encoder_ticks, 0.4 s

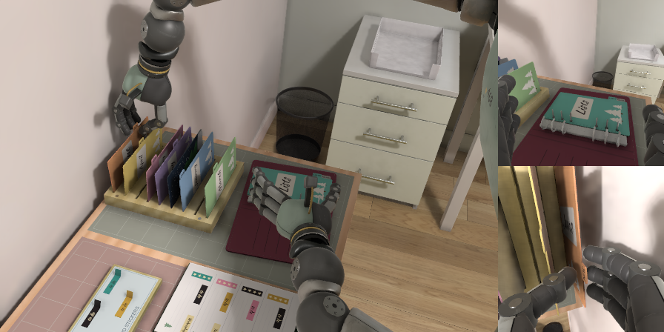R joints 91 22 -101 60 -69 -6 134, 732 -197 111, 29 -3 -96, 95 -9 29, 8, tips 0 -13 145, 23 12 147, 0 12 146, -23 12 147. L joints -10 11 -17 116 -58 -10 101, 387 -98 110, 26 -95 -15, -96 -25 -8, 126, tips 0 76 145, 23 -74 147, 0 -74 147, -23 -74 147. Torso joints 738. Base. Camera 352 633 747, 13 -76 -63, -98 -21 6
3082,2300,899,2733,1266,1981,3573,8,0,-13,145,23,12,147,0,12,146,-23,12,147,1939,2178,1857,3370,1391,1938,3199,126,0,76,145,23,-74,147,0,-74,147,-23,-74,147,738,0,0,2048

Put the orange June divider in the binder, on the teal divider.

3078,2300,898,2731,1270,1980,3571,6,0,-12,145,23,10,147,0,11,146,-23,11,147,1939,2178,1857,3371,1391,1938,3199,126,0,76,145,23,-74,147,0,-74,147,-23,-74,147,738,0,0,2048
